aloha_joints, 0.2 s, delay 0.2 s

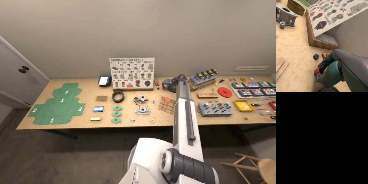R joints -2 79 167 38 -69 -80, 704 131 880, -1 1 -100, 32 95 0, 16, tips 15 30 122, 24 61 123, 7 61 123, -8 28 66, -17 30 58. Torso joints 709. Base. Camera 22 196 1678, 54 19 -82, 34 -94 0
[-0.029, 1.370, 0.167, 0.658, -1.205, -1.404, 0.17, 0.015, 0.030, 0.122, 0.024, 0.061, 0.123, 0.007, 0.061, 0.123, -0.008, 0.028, 0.066, -0.017, 0.030, 0.058, 0.709, 0.000, 0.000, 0.000]

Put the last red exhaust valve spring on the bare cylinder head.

[-0.024, 1.432, 0.160, 0.645, -1.257, -1.368, 0.01, 0.016, 0.048, 0.116, 0.023, 0.054, 0.121, 0.005, 0.051, 0.119, -0.008, 0.028, 0.063, -0.016, 0.031, 0.058, 0.709, 0.000, 0.000, 0.000]
